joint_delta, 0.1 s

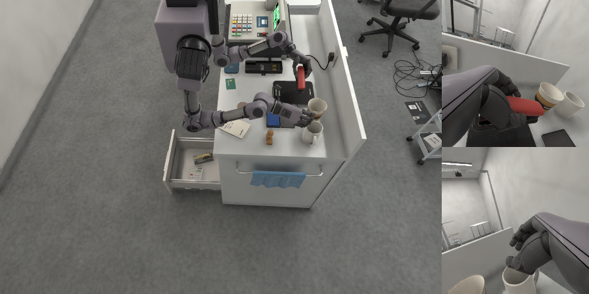R joints -11 -2 126 155 37 -107, 522 -179 928, 82 27 -51, 49 -79 38, 20, tips 15 29 124, 22 64 125, 5 64 126, -12 65 122, -32 66 110. L joints 7 0 112 43 -71 25, 524 104 884, 2 -82 -57, -100 -2 0, 29, tips 14 -21 124, 22 -67 125, 5 -64 125, -12 -60 121, -31 -61 110. Torso joints 417. Base. Camera 219 -949 1888, -7 52 -85, 100 7 -4

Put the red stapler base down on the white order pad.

R500500500500500500501t500500500i500500500m500500500r500500500l500500500 L517497539489457538485t502485497i499508498m500505498r500501499l500499500
